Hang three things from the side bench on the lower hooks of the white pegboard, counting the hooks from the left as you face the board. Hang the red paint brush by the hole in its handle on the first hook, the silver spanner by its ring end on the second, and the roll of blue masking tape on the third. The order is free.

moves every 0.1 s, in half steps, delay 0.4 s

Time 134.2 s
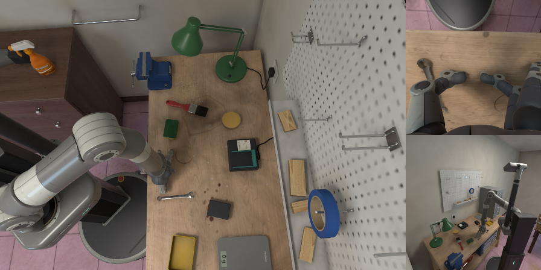C570 R440819316500600500498500600027t500474657i530622659m500524660r470624657e429652308

R504458482500498500500
R507464470500496500500m500499500
R510470457501494502500
R513474449501494502500
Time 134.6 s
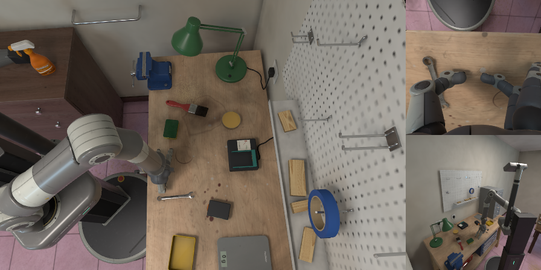C570 R441813316501600500498500600028t500474658i530622659m500525660r470624657e427645302

R514478444500494500500
R513480445500494500500
R509482455498496501500
R509486464498496501500
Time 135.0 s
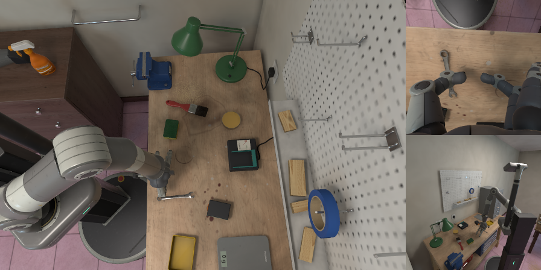C570 R442805308500600500494500600027t500473658i530622659m500524660r470624657e426639289

R507490474500496500500
R504494482
R502498490
hold
